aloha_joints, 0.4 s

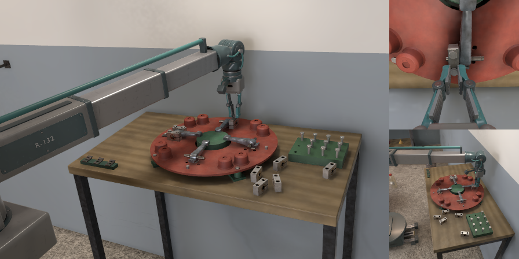R joints 17 93 229 211 0 -93 -18, 909 -265 900, 0 0 -100, -1 100 0, 12. Torso joints 597. Camera -374 -805 1468, 80 44 -41, 44 -89 -9
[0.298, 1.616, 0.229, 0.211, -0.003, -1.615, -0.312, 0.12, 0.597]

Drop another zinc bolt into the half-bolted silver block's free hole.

[0.298, 1.614, 0.229, 0.211, -0.003, -1.613, -0.312, 0.23, 0.597]
